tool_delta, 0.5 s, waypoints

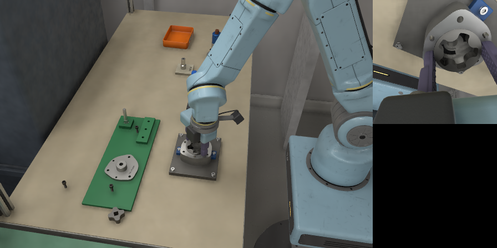R 42 673 624, -1 100 0, -57 -1 82, 55. Camera 727, 0 68 73, 100 0 0

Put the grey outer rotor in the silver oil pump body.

R498500485500500500490
